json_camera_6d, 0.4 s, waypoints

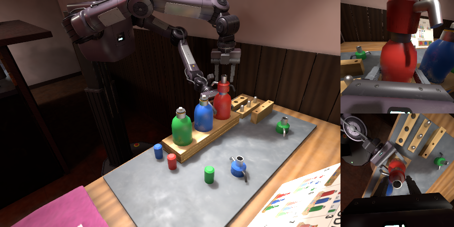R 229 -148 833, 9 84 53, 96 8 -28, 50. L 243 -22 905, 38 63 -68, -93 26 -27, 78. Base. Camera 585, -8 -84 -53
{"right": {"position": [0.229, -0.148, 0.833], "rotation": [0.281, -0.532, 0.799, 0.956, 0.081, -0.283], "gripper": 0.050}, "left": {"position": [0.243, -0.022, 0.905], "rotation": [-0.006, -0.728, -0.685, -0.925, 0.264, -0.273], "gripper": 0.078}, "base": [0.000, 0.000, 0.000]}

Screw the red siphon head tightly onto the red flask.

{"right": {"position": [0.229, -0.149, 0.834], "rotation": [0.281, -0.532, 0.799, 0.956, 0.080, -0.283], "gripper": 0.012}, "left": {"position": [0.243, -0.022, 0.905], "rotation": [-0.008, -0.728, -0.685, -0.924, 0.267, -0.273], "gripper": 0.062}, "base": [0.000, 0.000, 0.000]}
